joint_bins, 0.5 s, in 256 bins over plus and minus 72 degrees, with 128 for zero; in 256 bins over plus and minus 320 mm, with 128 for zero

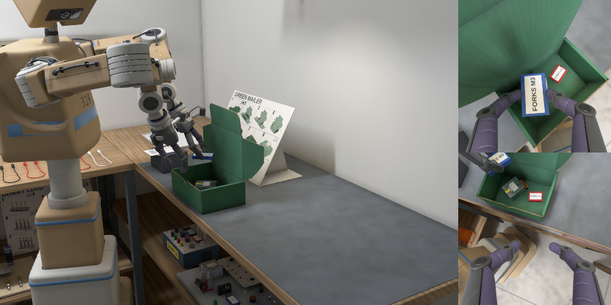R joints 108 42 -109 134 -58 -11 -126, 348 -173 182, 25 30 -92, 60 -80 -9, 48, tips 0 -33 146, 0 32 146. L joints 100 4 -111 100 -63 -22 -102, 446 47 143, 45 -13 -88, -29 -96 0, 38, tips 0 26 145, 0 -28 146. Torso joints 580. Base. Camera 301 -1567 659, 14 94 -30, 99 -15 -2

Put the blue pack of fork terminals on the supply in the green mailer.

128 128 128 128 128 128 128 99 128 128 128 128 128 128 112 124 118 112 146 118 111 45 128 127 128 128 130 127 128 128 128 128
